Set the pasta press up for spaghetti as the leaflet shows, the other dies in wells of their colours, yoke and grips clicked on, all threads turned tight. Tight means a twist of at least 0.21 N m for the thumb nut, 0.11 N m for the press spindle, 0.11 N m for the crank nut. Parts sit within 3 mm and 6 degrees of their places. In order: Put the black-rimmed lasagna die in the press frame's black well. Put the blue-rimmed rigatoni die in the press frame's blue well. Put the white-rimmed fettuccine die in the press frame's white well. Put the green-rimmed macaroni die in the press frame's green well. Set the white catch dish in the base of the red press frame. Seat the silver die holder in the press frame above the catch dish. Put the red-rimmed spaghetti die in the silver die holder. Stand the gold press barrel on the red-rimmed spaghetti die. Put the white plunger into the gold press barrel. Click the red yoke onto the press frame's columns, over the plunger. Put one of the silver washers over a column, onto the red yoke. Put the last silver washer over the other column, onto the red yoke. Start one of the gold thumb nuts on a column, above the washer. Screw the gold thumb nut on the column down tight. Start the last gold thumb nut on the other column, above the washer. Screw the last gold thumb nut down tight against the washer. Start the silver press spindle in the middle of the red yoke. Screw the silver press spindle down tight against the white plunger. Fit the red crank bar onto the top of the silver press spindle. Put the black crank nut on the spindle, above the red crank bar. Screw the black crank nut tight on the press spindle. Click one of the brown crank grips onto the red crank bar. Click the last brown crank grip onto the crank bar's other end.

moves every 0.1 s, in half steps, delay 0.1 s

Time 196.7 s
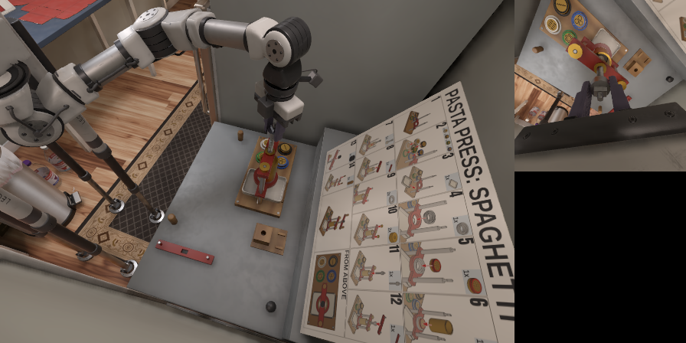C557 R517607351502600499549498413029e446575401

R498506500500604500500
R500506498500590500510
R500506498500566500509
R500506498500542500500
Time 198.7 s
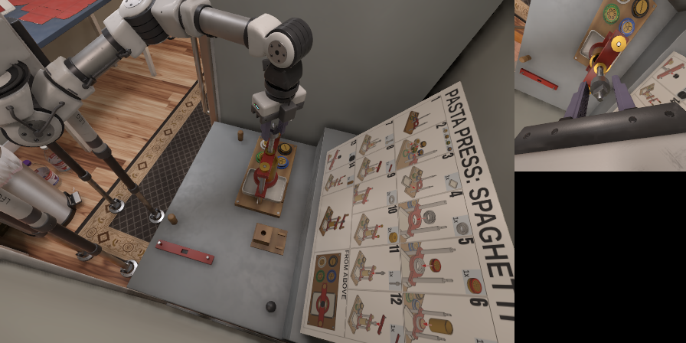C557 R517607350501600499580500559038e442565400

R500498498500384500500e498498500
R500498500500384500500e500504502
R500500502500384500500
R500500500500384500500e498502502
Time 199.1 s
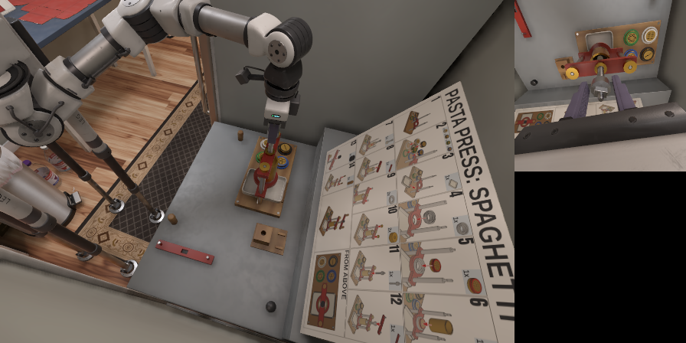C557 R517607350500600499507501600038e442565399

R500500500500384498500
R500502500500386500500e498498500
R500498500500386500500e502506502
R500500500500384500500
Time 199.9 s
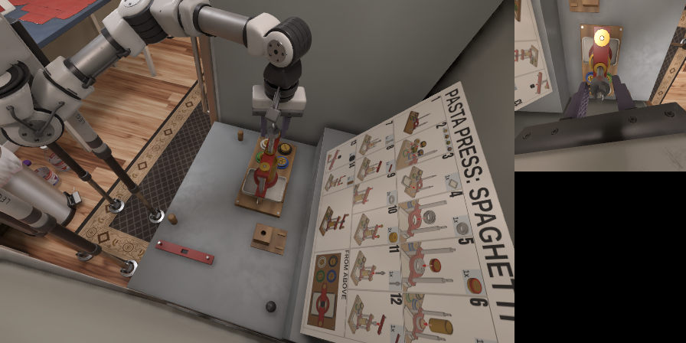C557 R517607350501600499401501490038e442565400

R500498500500434500500
R500498500500456500500
R500500500500478500500
hold
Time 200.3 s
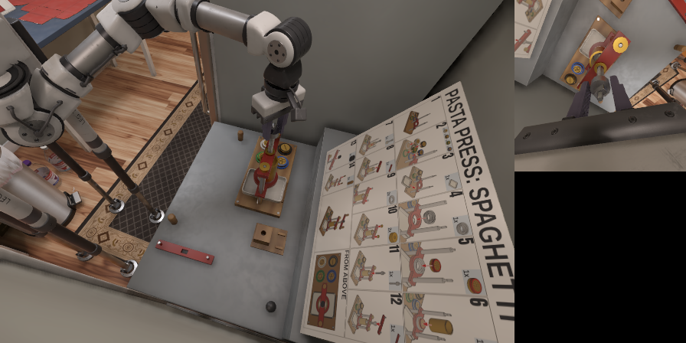C557 R517607350501600500419501442030e441561398

hold
hold
hold
R500502500500520500500
R500502500500544500500
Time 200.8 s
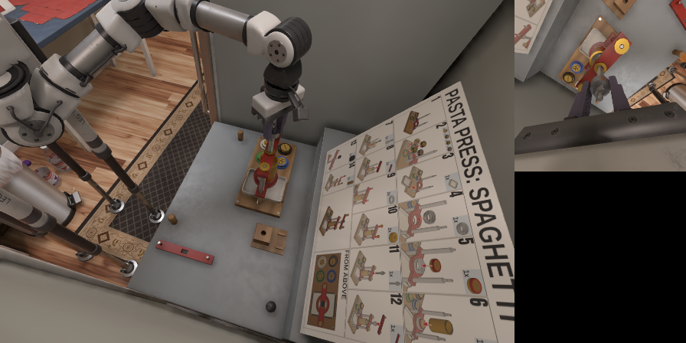C557 R517607350501600500419501441029e441561398

R500502500500570500500
R500502500500590500500e510526508
R500502500500604500500
R500502498500612500500
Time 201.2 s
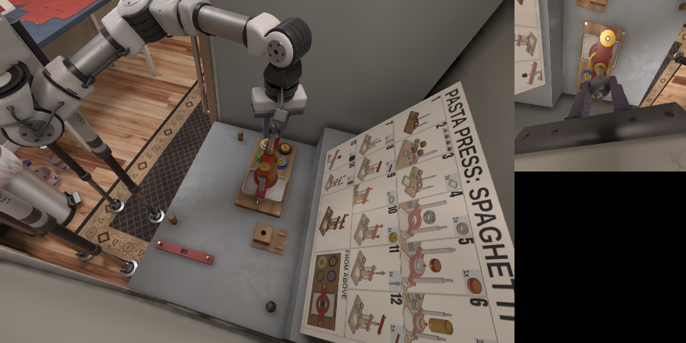C557 R517607350501600499400501494029e442564400

R500502498500614500500
R500502498500614500500
R500502498500614500500
R500502498500616500500
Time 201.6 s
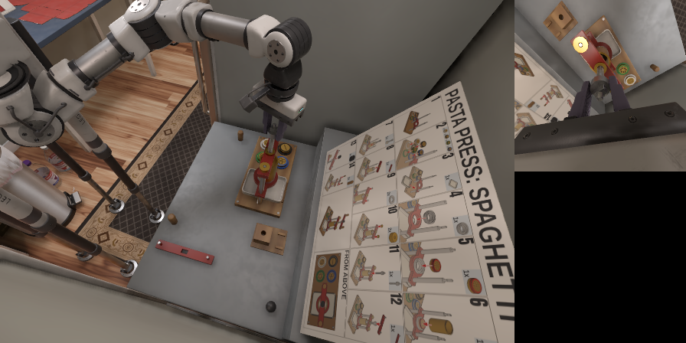C557 R517607351501600499430502571029e444569401

R498502498500616500500
R498502498500614500500
R498504498500614500500
R498504498500616500500
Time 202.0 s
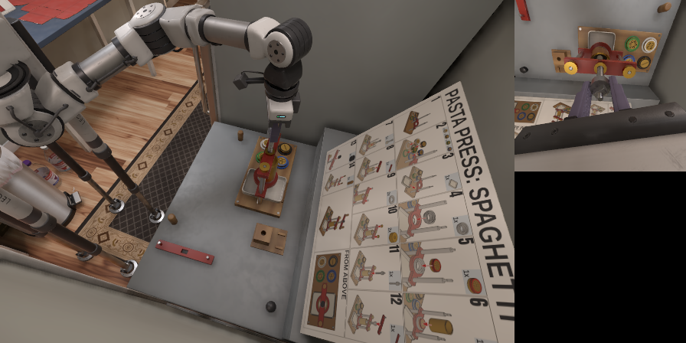C557 R517608351501600499509501600029e445573401

R500504498500616500500e502504500
R500504498500614500500
R498504498500614500500
R498504498500616500500
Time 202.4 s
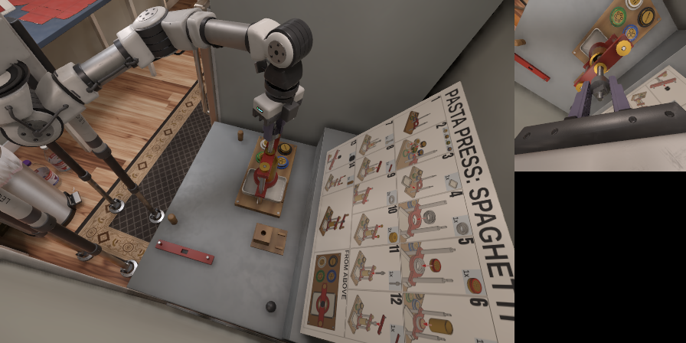C557 R517608351500600499582500558029e446575401

R500504498500616500500e496492500
R500504500500614500500
R500504500500614500500
R500504498500616500500
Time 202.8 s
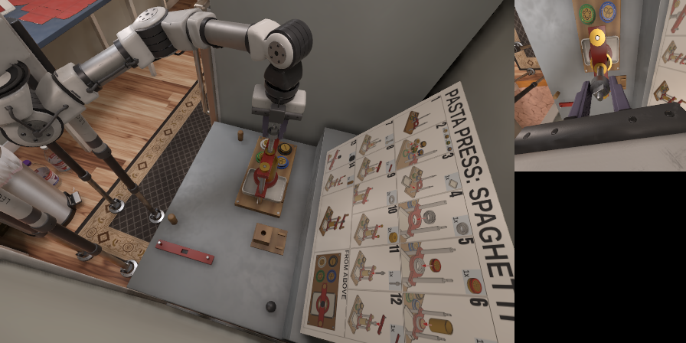C557 R517608351500600499597500475029e446575401

R500504498500616500500e494492502
R500504498500614500500
R500504498500614500500
R500504498500614500500
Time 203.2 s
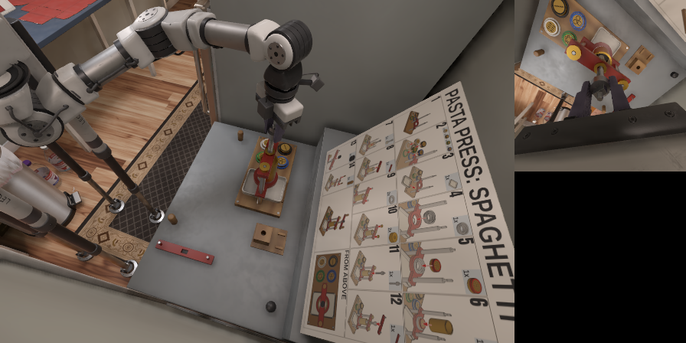C557 R517608351500600500544500410029e446575401

R500504498500604500500
R500504498500588500510
R500502498500566500509
R500502498500542500500
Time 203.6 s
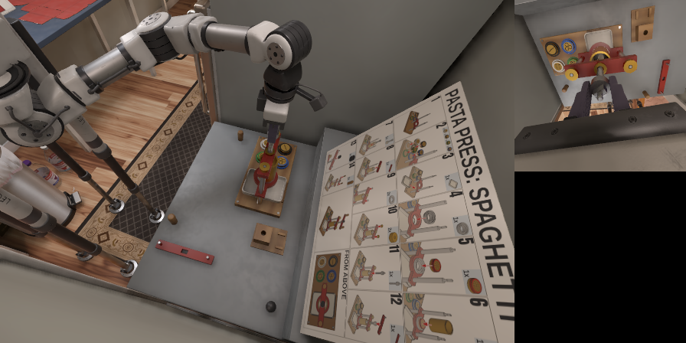C557 R517608351501600500474500404029e447578401

R500502498500502500500
R500502498500464500500
R500500500500432500500
R500500502500408500500
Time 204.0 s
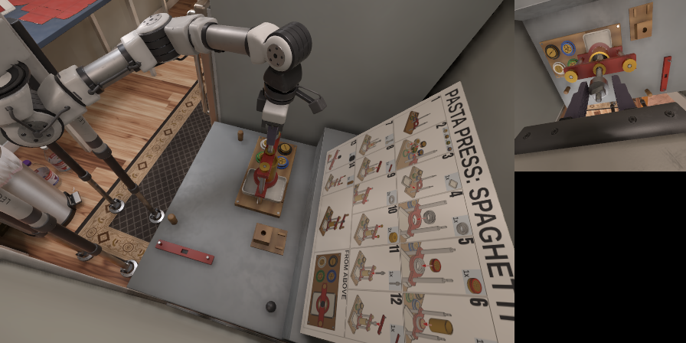C557 R517609350501600500481500402038e447578401

R500500500498394500500e492482502
R500500500498388500500
R500498502500386500500
R500500502500384500500
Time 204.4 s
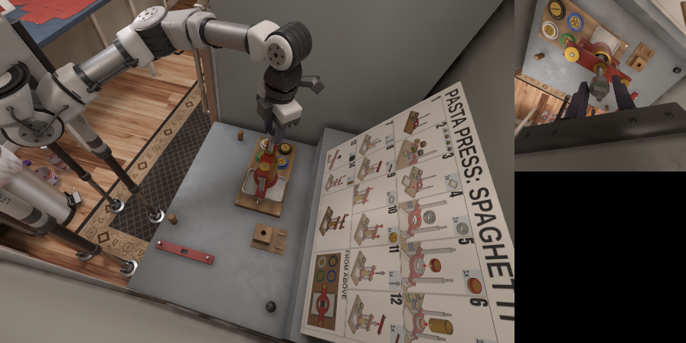C557 R517609350500600499557499418038e446575401

R500500500500384500500
R500498500500384500500
R500498500500384500500
R500500500500386500500
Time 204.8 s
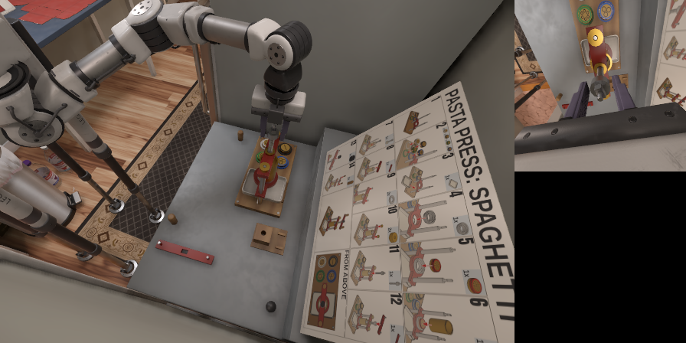C557 R517608350500600499600499491038e444571401

R500502502500386500500
R500500500500384500500
R500498500500384500500
R502498500500384498500e496490500
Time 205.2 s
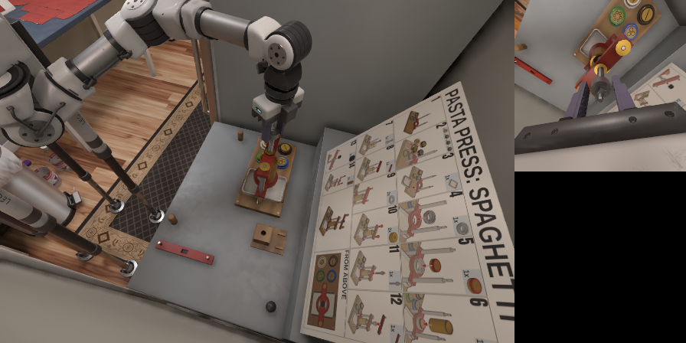C557 R517609350500600499571501570038e443567400

R500500500500384500500
R500502500500386500500e498496500
R500500500500386500500e502506502
R500500500500384500500
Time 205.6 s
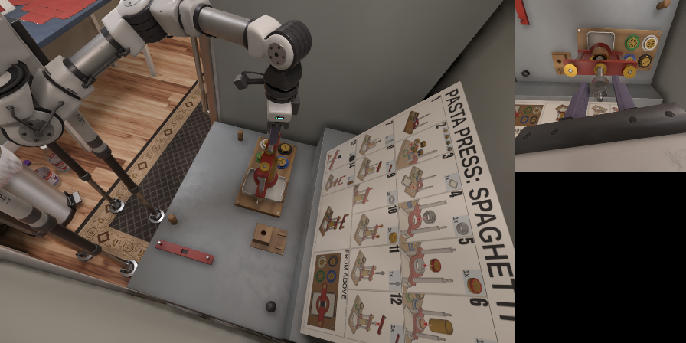C557 R517608350501600499492501600038e442565400

R500500500500384500500e500502500
R500500500500384500500e502504500
R500500500500384500500
R500500500500384500500e500500500
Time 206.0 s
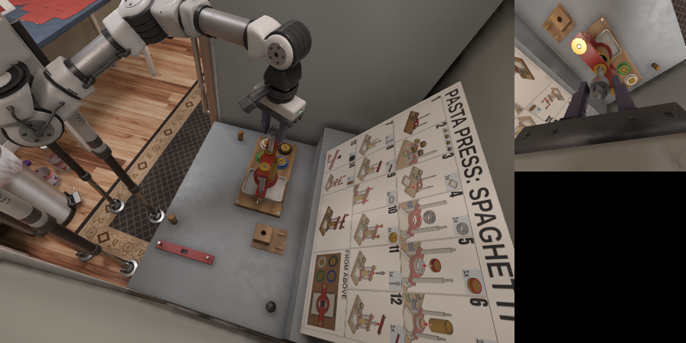C557 R517609350501600499418501558038e442565400

R500500500500386500500
R500500500500388500500
R500498500500396500500e494482494
R500500500500410500480
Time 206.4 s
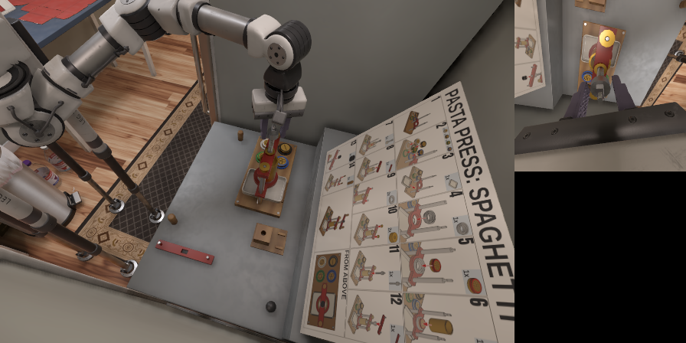C557 R517608350501600499403501477038e441563399

R500500502500434500500
R500500500500456500500
R500500500500478500500
hold
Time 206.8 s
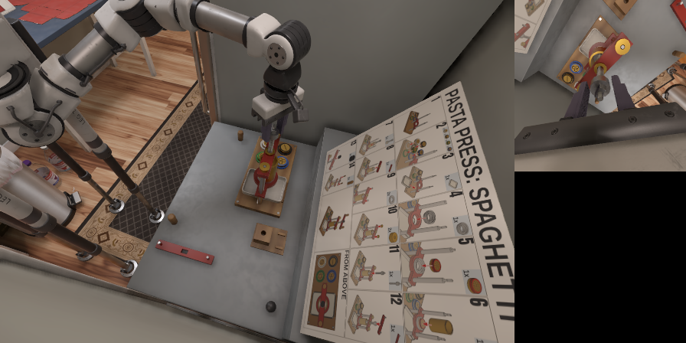C557 R517609350501600499422500437030e440560398

hold
R500498500500500500500
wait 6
R500498500500520500500
R500498500500544500500
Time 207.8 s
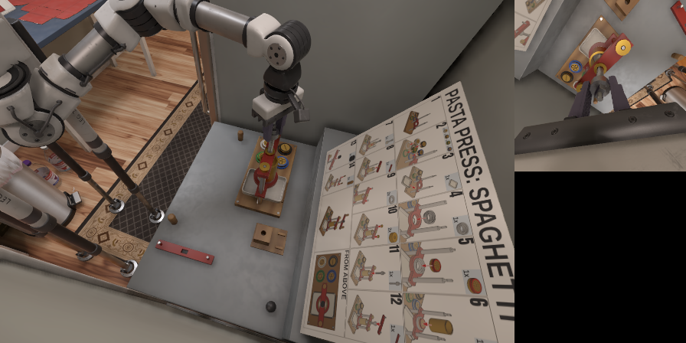C557 R517609350501600499422500438029e440560398

R500498500500570500500
R500498500500590500500
R500498498500604500500
R500498498500612500500
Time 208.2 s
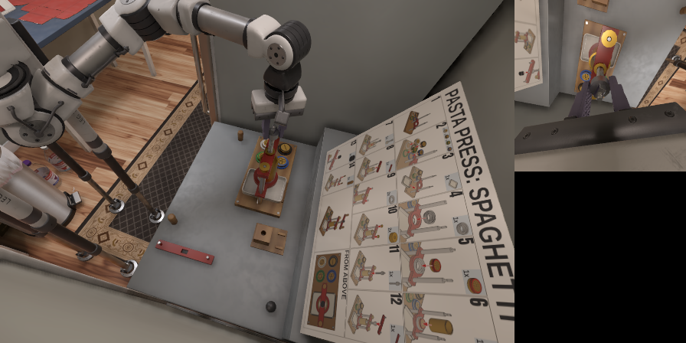C557 R517609351501600499400501490029e441563399

R500498498500616500500
R500498498500616500500
R500498498500616500500
R498498498500616500500
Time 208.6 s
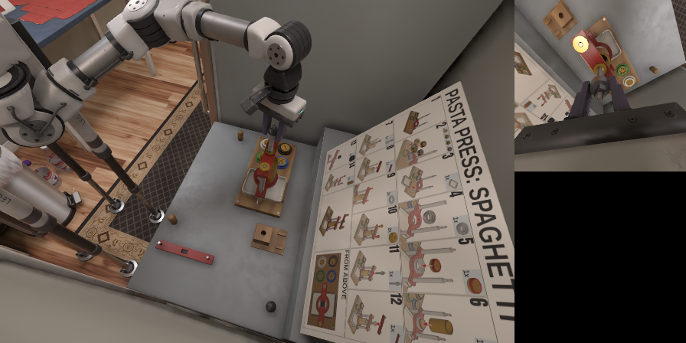C557 R517609351501600499428501569029e443568400

R498498498500616500500
R498498498500616500500
R498500498500614500500
R498500498500614500500e508524502
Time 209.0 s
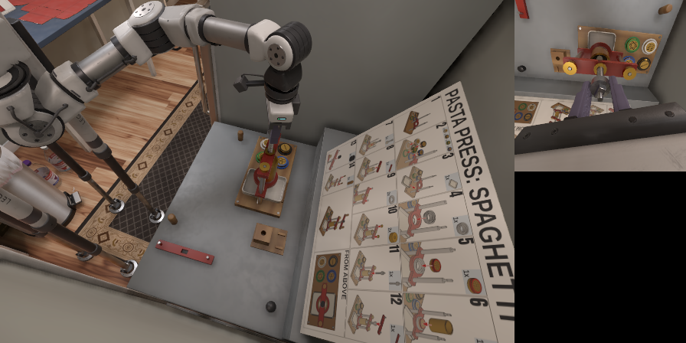C557 R517609351501600499507501600029e445572401

R498500498500616500500
R498500498500616500500
R498500500500616500500e498492500
R498500500500616500500
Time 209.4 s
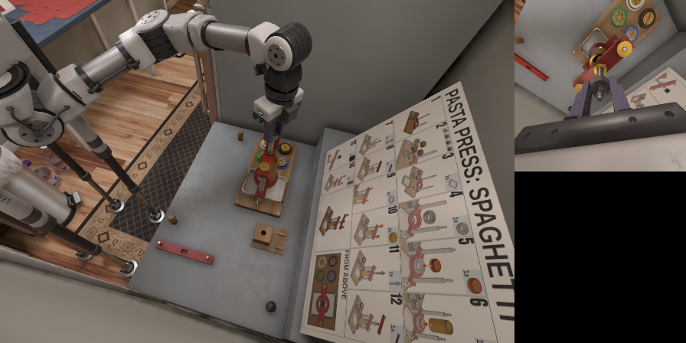C557 R517609350501600499580500559029e446576401

R498500500500616500500
R500500500500616500500e502506500
R500500500500616500500e496490500
R500500500500614500500
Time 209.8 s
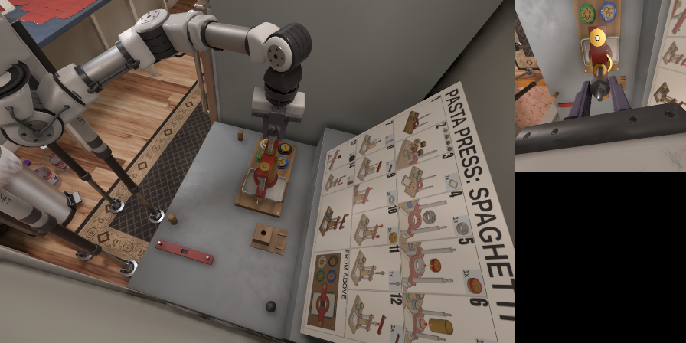C557 R517609350501600499597499476029e446576401

R500500500500614500500
R500500500500616500500e500498500
R500500500500616500500e496488500
R500500498500614500500
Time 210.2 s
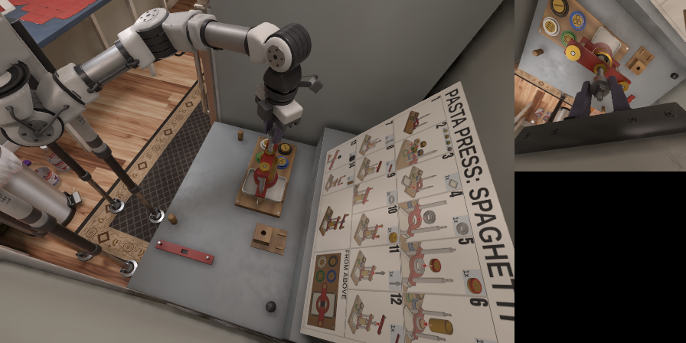C557 R517609351501600500545499411029e446576401

R500500498500604500500
R500500498500588500510
R500498498500566500509
R500498498500542500500
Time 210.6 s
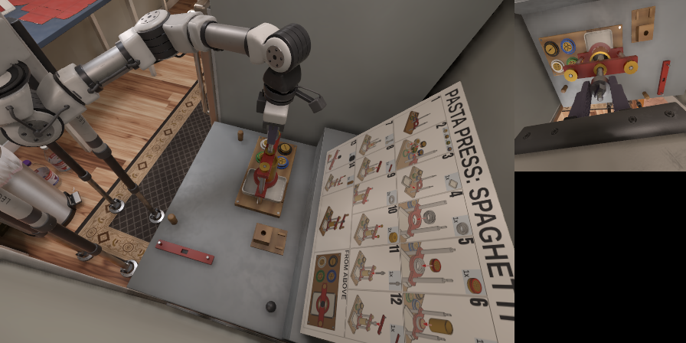C557 R517610351501600500474500403029e446577402

R500498498500502500500
R500500500500464500500
R502502500500432500500
R500500500500410500500
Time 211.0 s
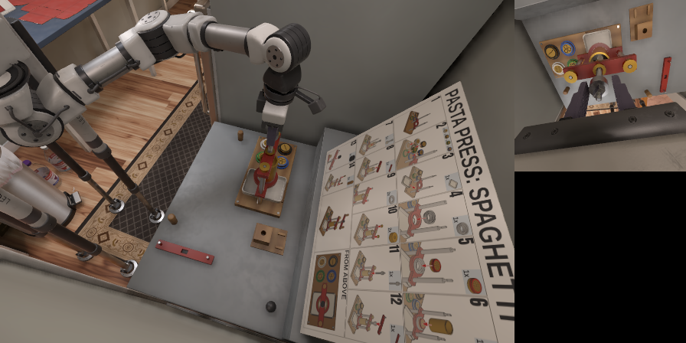C557 R517609350501600499482500402038e446577401

R500498500500394500500
R500498502500388500500
R500500502500386500500
R500500500500384500500
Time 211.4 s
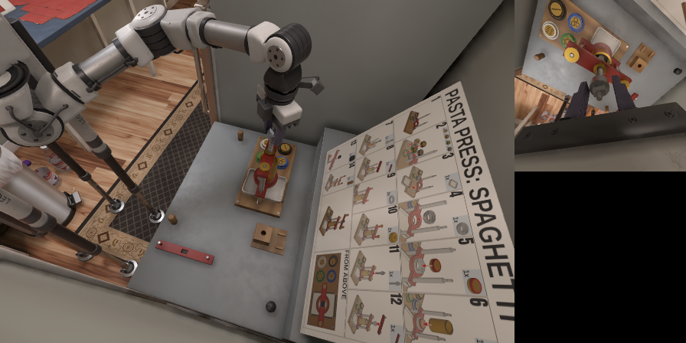C557 R517609350501600500557499418038e445574401

R500500500498384500500
R500500502498384500500e490476500
R500500500500384500500
R500500500500384500500
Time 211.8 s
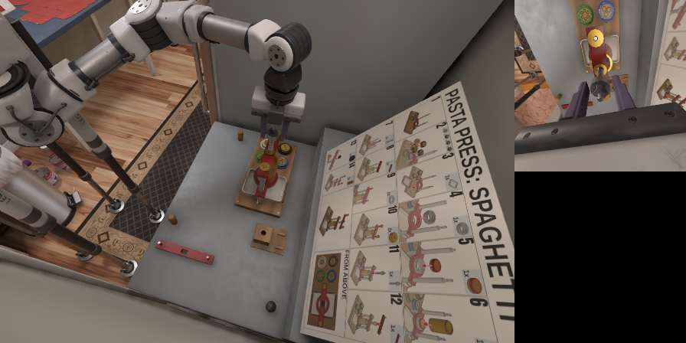C557 R517609351500600499600500492038e444570401

R500500500500386500500
R500500500500386500500
R500498500500384500500e498498500
R500500500500384500500
